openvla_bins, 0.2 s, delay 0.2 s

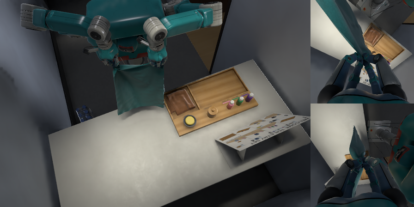R -191 -181 1031, 8 44 89, 58 -75 32, 2, tips 0 -4 124, 6 0 122, 0 11 125, -9 0 124. L 12 -173 1015, 6 43 90, -17 -88 43, 0, tips 0 9 124, 7 0 124, 0 -4 127, -7 0 124. Base. Camera 1355, -6 -44 -90

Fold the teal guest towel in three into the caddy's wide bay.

129 127 128 128 128 128 0 128 128 128 128 128 128 128 128 128 128 128 128 129 127 128 128 128 128 0 128 128 128 128 128 128 128 128 128 128 128 128 93 125 139
